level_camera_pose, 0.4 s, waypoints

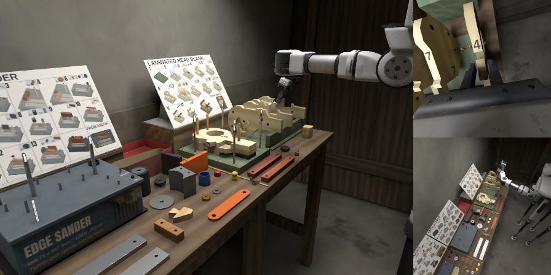R 373 304 1431, -27 94 21, 63 1 78, 28. Base. Camera 1248, -1 33 94, 100 2 0
R593576608473594521563501578028 B500500500

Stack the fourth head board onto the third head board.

R593580608474594522564500577028 B501500500
